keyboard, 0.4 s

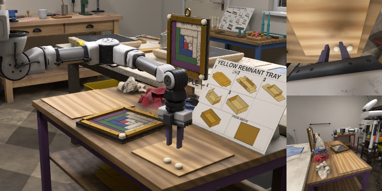R 108 576 1401, 0 100 -1, 76 -1 -65, 32. Base. Camera 642, 0 28 96, 100 0 0

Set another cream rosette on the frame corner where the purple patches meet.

> a18 f14 s22
